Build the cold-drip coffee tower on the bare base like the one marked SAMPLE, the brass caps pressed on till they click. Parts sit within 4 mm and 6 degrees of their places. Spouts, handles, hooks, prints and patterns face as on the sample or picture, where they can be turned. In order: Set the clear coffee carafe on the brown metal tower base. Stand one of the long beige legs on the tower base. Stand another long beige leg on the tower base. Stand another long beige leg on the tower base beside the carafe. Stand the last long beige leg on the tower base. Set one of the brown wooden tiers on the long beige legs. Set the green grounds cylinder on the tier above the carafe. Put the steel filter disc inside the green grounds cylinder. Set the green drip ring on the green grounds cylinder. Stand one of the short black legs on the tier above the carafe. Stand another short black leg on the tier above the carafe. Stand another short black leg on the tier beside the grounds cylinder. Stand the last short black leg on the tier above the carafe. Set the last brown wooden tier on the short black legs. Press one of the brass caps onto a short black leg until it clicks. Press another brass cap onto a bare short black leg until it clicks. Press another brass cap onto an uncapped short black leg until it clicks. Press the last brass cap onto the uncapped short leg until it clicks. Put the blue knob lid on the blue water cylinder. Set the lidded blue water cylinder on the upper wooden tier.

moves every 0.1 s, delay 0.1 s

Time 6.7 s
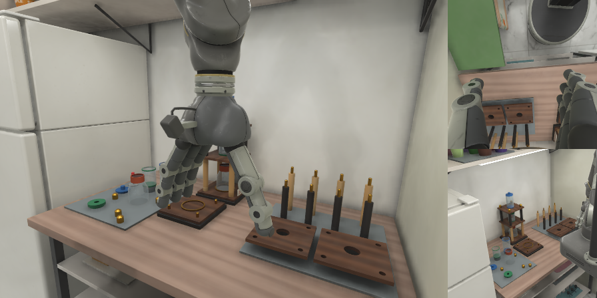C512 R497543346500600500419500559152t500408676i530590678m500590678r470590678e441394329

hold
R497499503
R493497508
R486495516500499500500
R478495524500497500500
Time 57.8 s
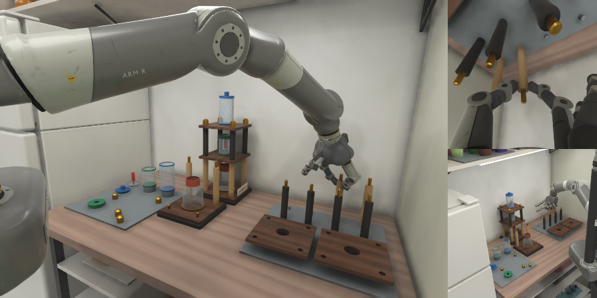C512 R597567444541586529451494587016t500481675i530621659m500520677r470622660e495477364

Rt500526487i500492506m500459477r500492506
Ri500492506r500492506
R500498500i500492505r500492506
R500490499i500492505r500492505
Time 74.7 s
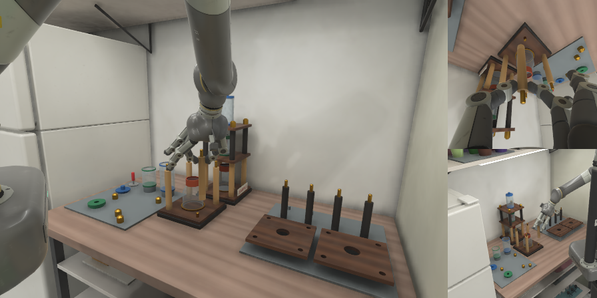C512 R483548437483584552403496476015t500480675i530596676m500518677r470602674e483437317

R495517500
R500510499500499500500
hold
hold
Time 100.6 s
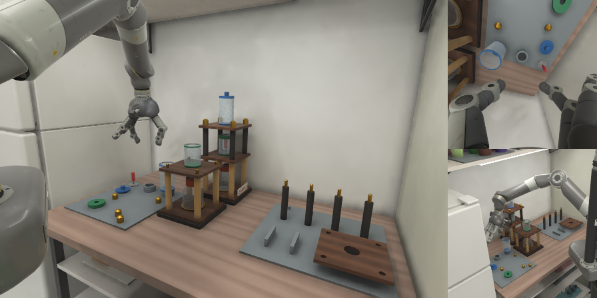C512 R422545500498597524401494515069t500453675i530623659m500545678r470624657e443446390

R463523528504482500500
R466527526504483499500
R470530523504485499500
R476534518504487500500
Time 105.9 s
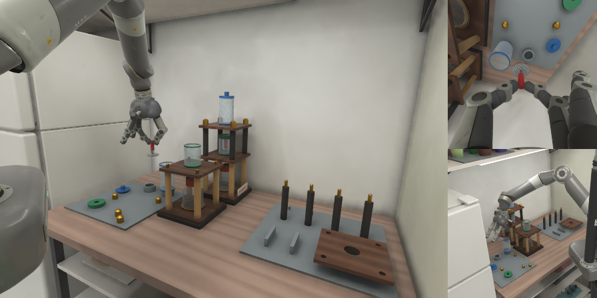C512 R431542493503595531403496523009t500480675i530606672m500513678r470600675e444440384

R534471474499516500500
R534471475499515500500
R534472475499515500500
R534472474499515500500
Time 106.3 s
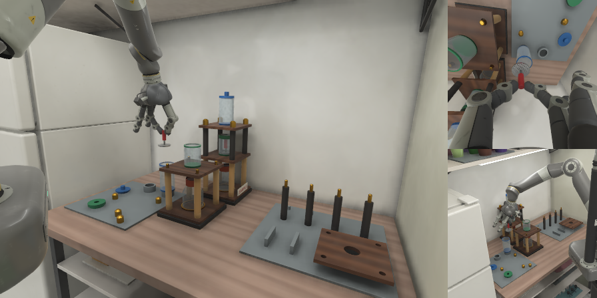C512 R446529481510595529411496545009t500480675i530606672m500513678r470600675e443429370

R534472474498514500500
R534473474499514500500
R535477474499513500500
R535482473499512500500
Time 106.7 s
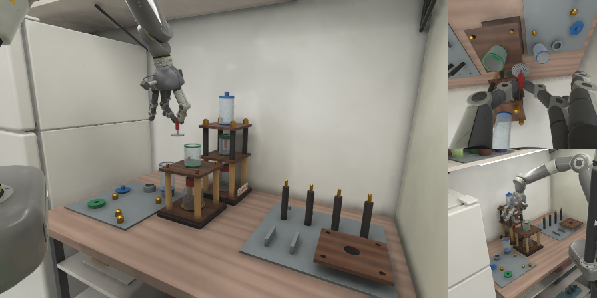C512 R460518469516595525423496564009t500480675i530606672m500513678r470600675e441422359

R531492477499509500500
R524502482499507500500
R515511489499504500500
R507515495499502500500
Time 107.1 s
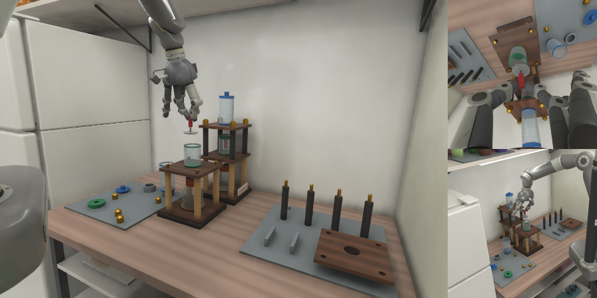C512 R473516459519596522432496573009t500480675i530606672m500513678r470600675e440419352

R503512498
R501507499500501499500
R500503500
hold
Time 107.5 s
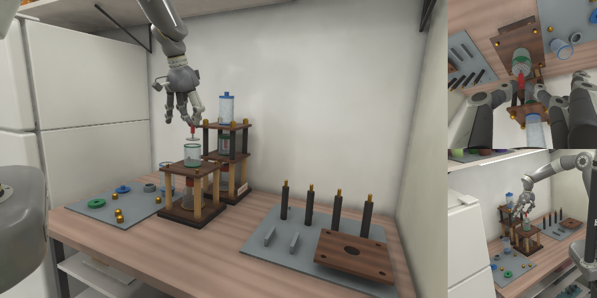C512 R474520458519596522433497574009t500480675i530606672m500513678r470600675e441419353

hold
hold
hold
R499501499
R499504499501500501500
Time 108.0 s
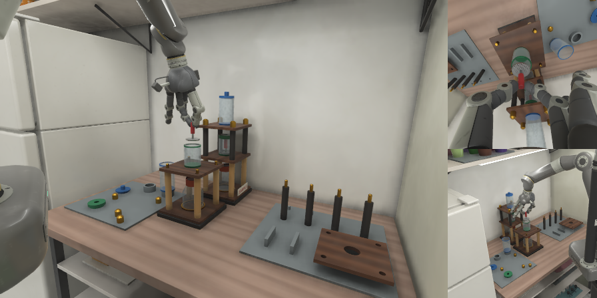C512 R474520458520596522433497574009t500480675i530606672m500513678r470600675e441419353

R499505499
R500505499
R500505500
R500505500
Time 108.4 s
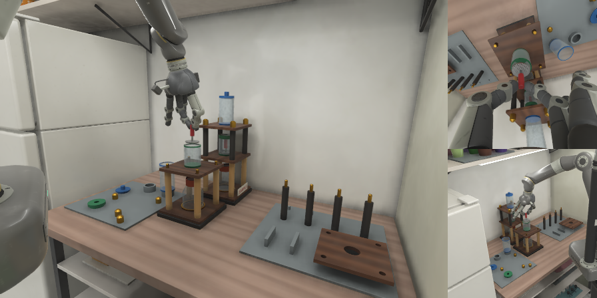C512 R474523458519596522433496574009t500480675i530606672m500513678r470600675e442419353

R500505500
R500505500
R500505500
R500505500
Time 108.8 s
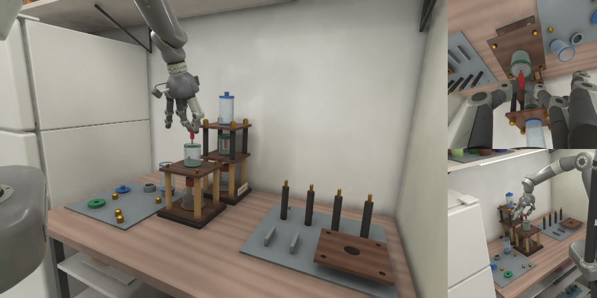C512 R473525458519596522433496574009t500480675i530606672m500513678r470600675e442420354

R500505499
R500506499
R500506500
R500505500
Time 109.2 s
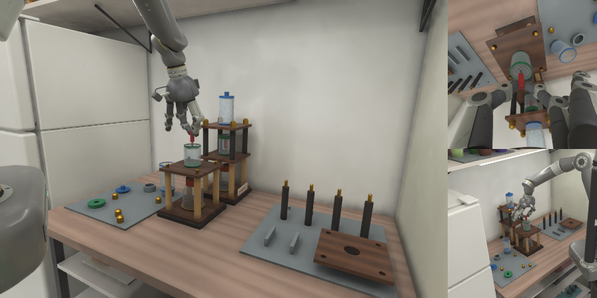C512 R473528458519596522433496574009t500480675i530606672m500513678r470600675e443420354

R500505500
R500505499
R500505499
R500505500
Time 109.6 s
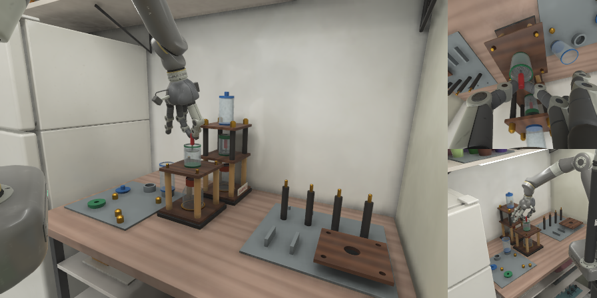C512 R474530458519596522433496574009t500480675i530606672m500513678r470600675e443421355

R500505500
R500505500
R499505500
R499505500
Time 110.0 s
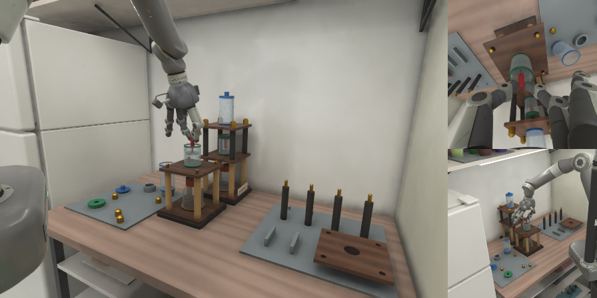C512 R474533458519596522433496574009t500480675i530606672m500513678r470600675e444421356

R500506500
R500506499
R500505499
R500504500
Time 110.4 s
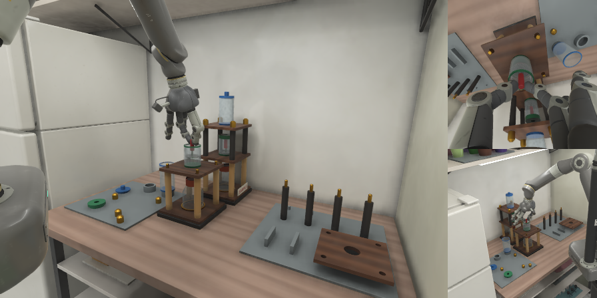C512 R473535458519596522433496574009t500480675i530606672m500513678r470600675e445422357

R500503500
hold
hold
hold
Rt500504499m500494498
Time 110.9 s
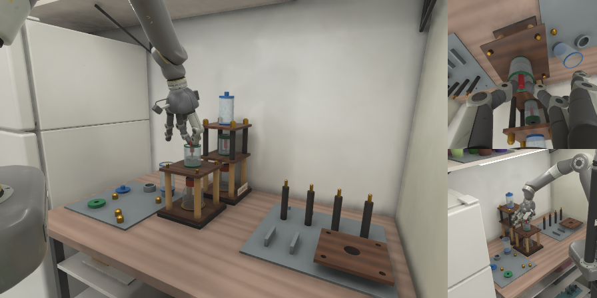C512 R473536458519596522433496574009t500480675i530606672m500513678r470600675e445422358

R500499500t500501500i500501500m500499500
Rt500498500m500501500
Rt500497500m500502500
Ri500500501
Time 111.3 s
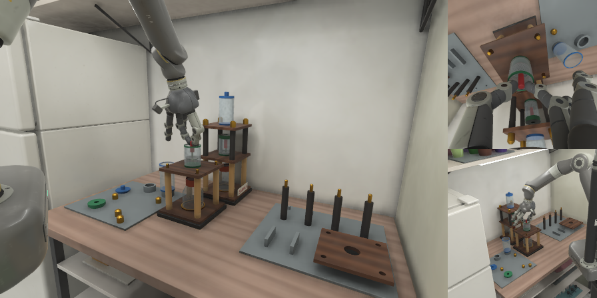C512 R473536458519596522433496574012t500479676i530605672m500514679r470600675e445422358

R500498500i500498502
R500491499i500499501
R498484499t500501500i500505496m500503500r500507496
R489485500500499501500t500502500i500509494r500514491
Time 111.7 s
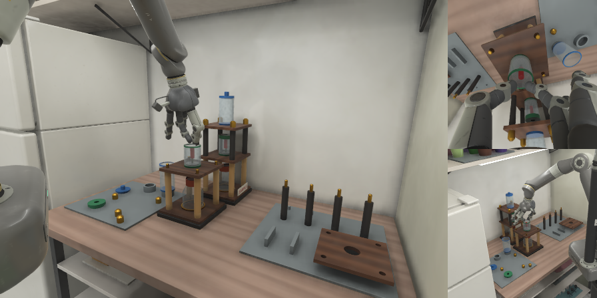C512 R473533458519596523433496574015t500477676i530605672m500515678r470600675e444422357

R478492501499497501500i500515489m500503500r500514491
R467504502498496501500r500513490
R459515502497496501500i500507495r500512490
R454523502496495501500i500505495r500510492
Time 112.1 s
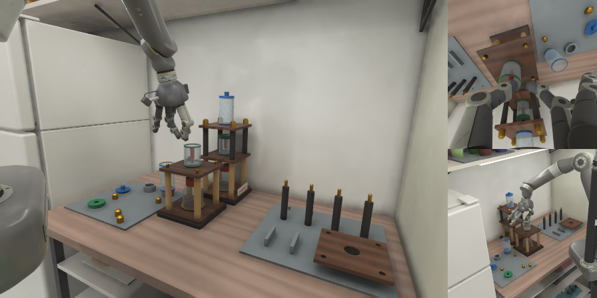C512 R462532459516596522430496571016t500479676i530618663m500518678r470616664e441420356

R452526502496494502500i500506495
R452527501496493503500
R453527501496493503500r500501499
R453526502495492502500
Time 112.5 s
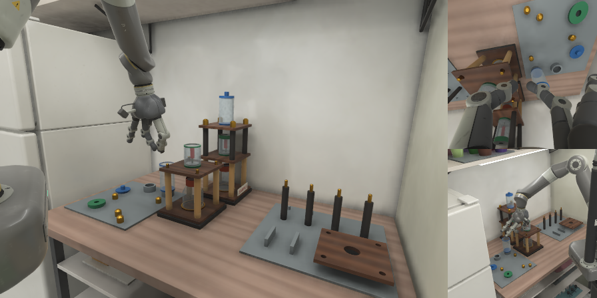C512 R441544460511598517424498564016t500479676i530624657m500519678r470624657e439423364

R453526502495492502500
R453527502495493503500
R453527502496493503500
R453526502496492503500
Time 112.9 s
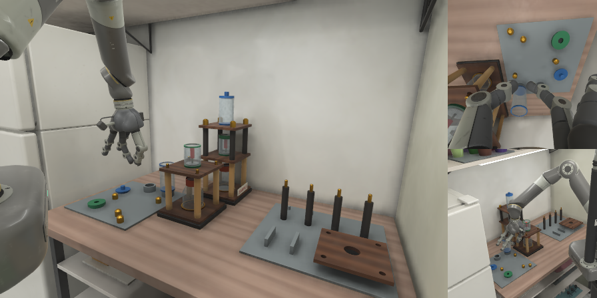C512 R420556462507599510417500555016t500479676i530625657m500519678r470625657e437430375

R452526501496492502500
R453527502496493502500
R455529502496494502500
R459531502497495503500
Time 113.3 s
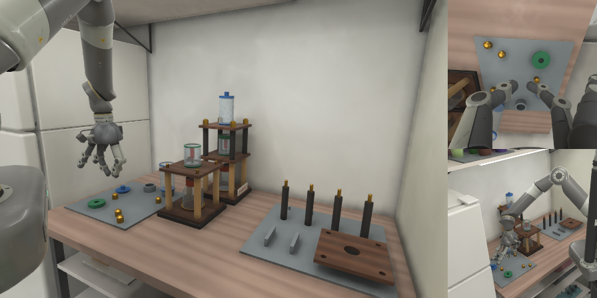C512 R399568463503600504411501546016t500479676i530625657m500519678r470625657e431439387

R465532501498495502500
R477528500499496501500
R488523500499498501500e499517512
R496514500
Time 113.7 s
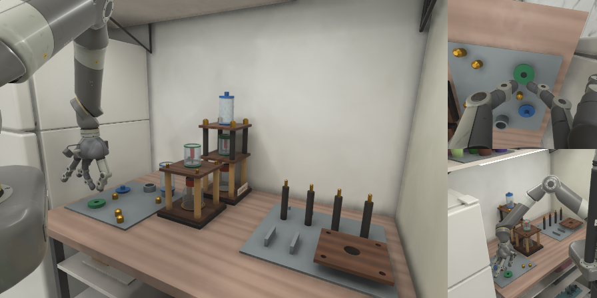C512 R385581464501600500408501540016t500479676i530625657m500519678r470625657e425449397

R501508500
hold
hold
hold
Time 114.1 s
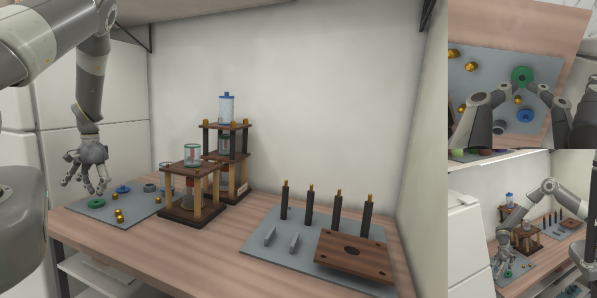C512 R385585464500600500408500540016t500479676i530625657m500519678r470625657e426453399

hold
R500503500t500496500m500504500
R500506500t500488500m500512500
R500508500t500480500m500520500
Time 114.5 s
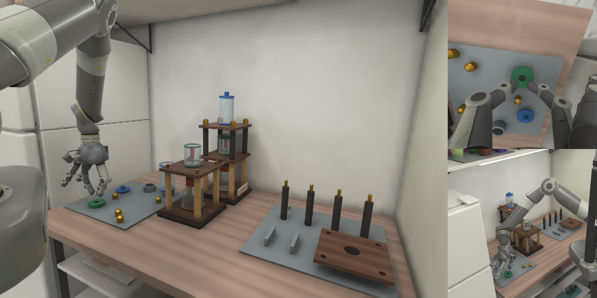C512 R385585464500600500408500540020t500478676i530625657m500521678r470625657e426453399

R500509500t500475500m500524500
R500510500
R500510500
R500509500
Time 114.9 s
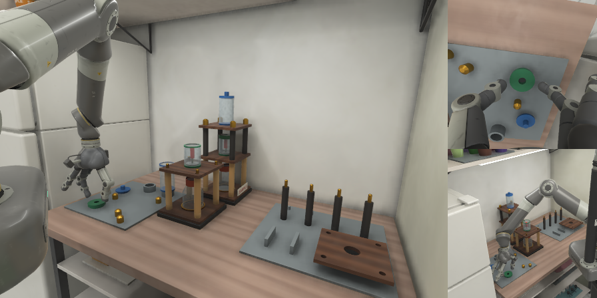C512 R385590464500600500408500540067t500454676i530625657m500544679r470625657e425455401

R500508500
R500506500
R500504500
R500502500
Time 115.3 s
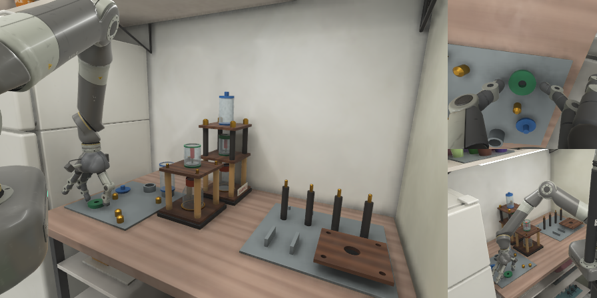C512 R385593464500600500408500540072t500451676i530625657m500546678r470625657e425457402

R500501499
hold
hold
R500503500t500504500m500496500
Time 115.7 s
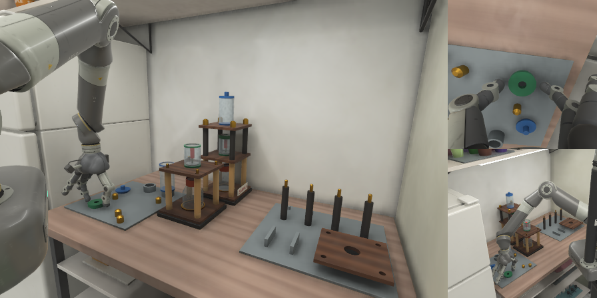C512 R385593464500600500408500540072t500451676i530625657m500546678r470625657e425458403

R500506500t500505500m500495500
R501505500501501501500t500505500m500495500
Rt500505500m500495500
R501499500500500500500t500505500m500495500
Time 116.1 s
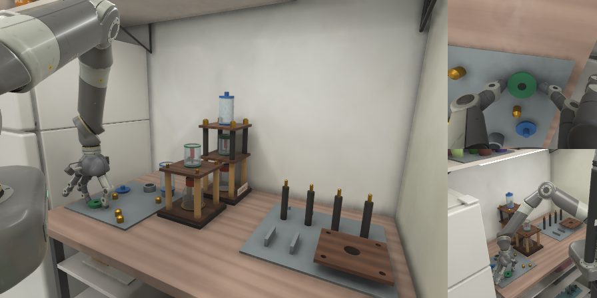C512 R385595464499600501409499541063t500455676i530625657m500542678r470625657e425459403

Rt500505500m500495500
Rt500505500m500494500
R500500500t500502500m500495499r500499501
Rt500506499i500497503m500489497r500494505
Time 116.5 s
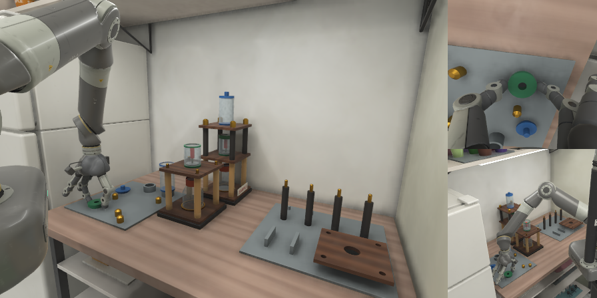C512 R385595464499600500409499540056t500459676i530625657m500539679r470625657e425459403

Rt500511497i500493506m500482495r500493506
Rt500512497i500492506m500482495r500492506
Rt500513498i500492506m500481496r500492506
R500498500i500492506r500492506
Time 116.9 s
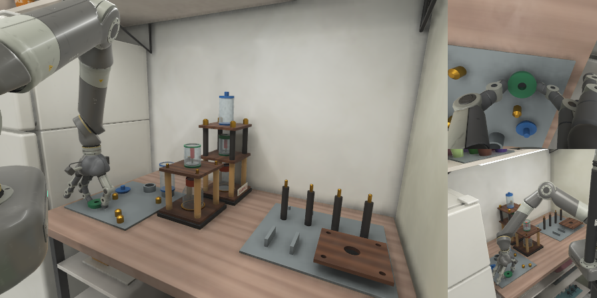C512 R385595464499600500408499540054t500460676i530617663m500537678r470617663e425459403

R501490500t500512498i500492505r500492505
R503480500i500492505r500492505
R509469499500501500500i500492505r500492505
R517462499500503500500i500492505r500492505
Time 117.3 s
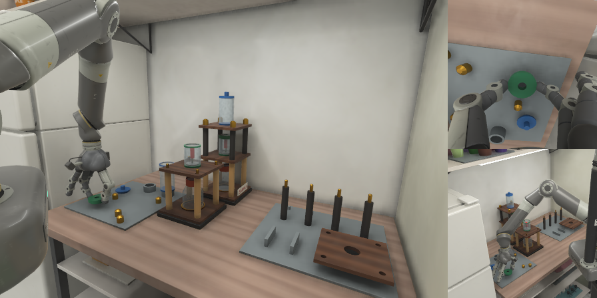C512 R386589464499600501409499540054t500460676i530608669m500537678r470607670e426456401

R527460499500503500500i500492505r500492505
R534460499499503500500i500493503r500493504
R538462498499504500500
R540465499500505500500i500497501r500498501
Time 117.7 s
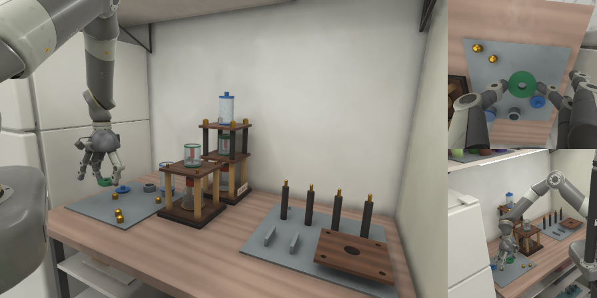C512 R398571463499600501411499545054t500460676i530598675m500537678r470598675e432445392

R542467499499504500500i500497501
R543468498499504500500
R544469499499505500500
R544470498499505500500
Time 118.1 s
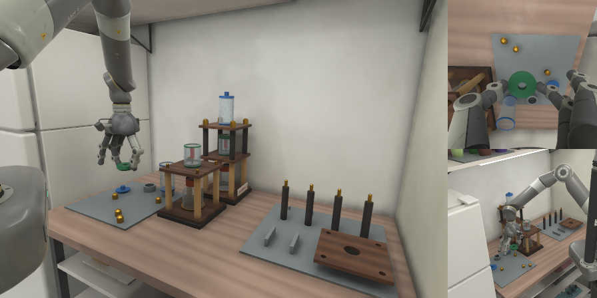C512 R417557462499600501414499551054t500460676i530595676m500537678r470597676e440436382

R544470499500505500500
R544470499500505500500
R544469499499505500500
R544470499499504500500
